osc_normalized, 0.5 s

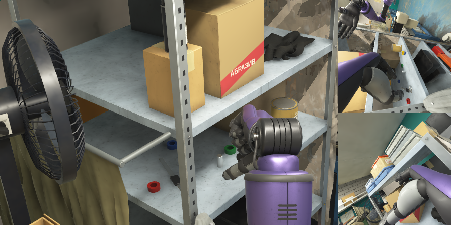R 469 0 580, 18 98 -2, 89 -15 43, 168, tips 26 -18 216, 37 182 218, 7 183 219, -22 184 213, -49 181 180. L 566 425 205, 67 -4 -74, -5 99 -9, 33, tips 26 -41 218, 26 -124 220, 11 -76 130, -17 -70 116, -38 -68 105. Camera -21 1513 1040, 52 -71 -47, -83 -55 -8

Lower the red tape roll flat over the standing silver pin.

[0.000, 0.000, 0.000, 0.000, 0.000, 0.000, -1.00, 0.000, 0.000, 0.000, 0.000, 0.000, 0.000, 0.000, 0.000, 0.000, 0.000, 0.000, 0.000, 0.000, 0.000, 0.000, 0.009, 0.011, -0.105, 0.143, -0.060, -0.054, 0.61, 0.000, 0.000, 0.000, 0.000, 0.000, 0.000, 0.000, 0.000, 0.000, 0.000, 0.000, 0.000, 0.000, 0.000, 0.000]
